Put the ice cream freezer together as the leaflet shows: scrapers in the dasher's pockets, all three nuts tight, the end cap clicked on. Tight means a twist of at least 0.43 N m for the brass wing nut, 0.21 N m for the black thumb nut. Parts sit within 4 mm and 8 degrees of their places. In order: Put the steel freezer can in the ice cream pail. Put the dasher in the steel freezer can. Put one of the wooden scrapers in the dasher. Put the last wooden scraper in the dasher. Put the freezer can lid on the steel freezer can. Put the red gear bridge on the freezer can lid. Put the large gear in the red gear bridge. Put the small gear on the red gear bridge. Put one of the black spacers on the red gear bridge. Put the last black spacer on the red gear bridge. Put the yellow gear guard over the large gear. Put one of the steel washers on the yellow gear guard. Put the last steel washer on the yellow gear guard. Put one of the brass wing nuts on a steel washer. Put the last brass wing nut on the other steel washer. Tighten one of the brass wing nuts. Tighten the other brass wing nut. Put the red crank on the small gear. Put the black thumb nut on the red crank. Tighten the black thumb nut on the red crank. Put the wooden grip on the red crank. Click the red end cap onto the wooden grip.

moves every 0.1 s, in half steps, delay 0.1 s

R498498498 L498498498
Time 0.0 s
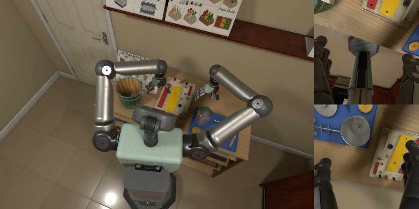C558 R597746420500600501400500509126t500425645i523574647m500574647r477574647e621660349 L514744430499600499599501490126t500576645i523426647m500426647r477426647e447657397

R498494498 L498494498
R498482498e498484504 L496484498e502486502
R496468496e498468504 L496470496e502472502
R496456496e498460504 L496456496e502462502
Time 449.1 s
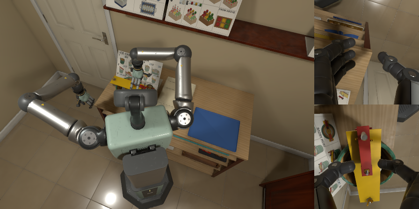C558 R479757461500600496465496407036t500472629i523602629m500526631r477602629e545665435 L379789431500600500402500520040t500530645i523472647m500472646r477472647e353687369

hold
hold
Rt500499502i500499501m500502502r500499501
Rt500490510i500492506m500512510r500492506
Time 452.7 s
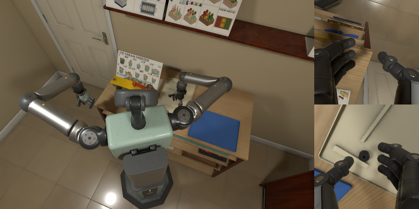C558 R560813455499600502476498597042t500468645i523527646m500527647r477527646e612707413 L379789432500600500402500520040t500530645i523472647m500472646r477472647e353687369

R524522500500522500500t500502500i500501500m500501500r500501500
R512510498502512500500
R504502498502504500500
R500498498
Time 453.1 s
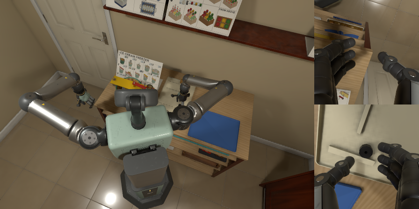C558 R565818455499600502492498600041t500470645i523528647m500528647r477528646e614710411 L379789432500600500402500520040t500530645i523472647m500472646r477472647e353687369

hold
hold
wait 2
R498498498
hold
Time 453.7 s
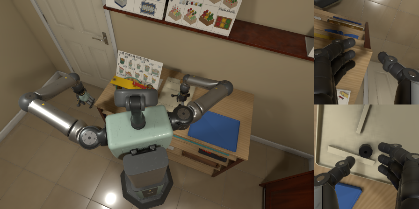C558 R565818455500600502491498600040t500470645i523528646m500528647r477528646e614710411 L379789432500600500402500520040t500530645i523472647m500472646r477472647e353687369

R498498498
hold
hold
R500510496
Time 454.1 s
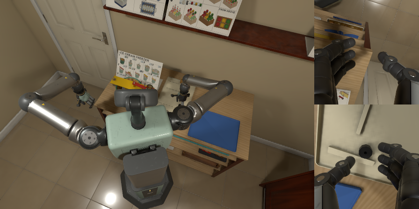C558 R565818455500600502491498600040t500470645i523528646m500528647r477528646e613710411 L379789432500600500402500520040t500530645i523472647m500472646r477472647e353687369

R498520496
R498524496
R498522498
R500522498
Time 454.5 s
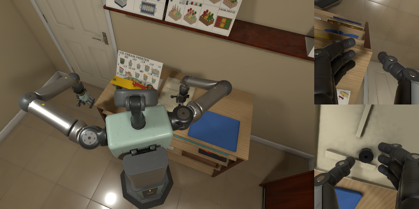C558 R564823455500600502491498600040t500470645i523528646m500528647r477528646e613711412 L379789432500600500402500520040t500530645i523472647m500472646r477472647e353687369

R500520498
R500512496
hold
hold
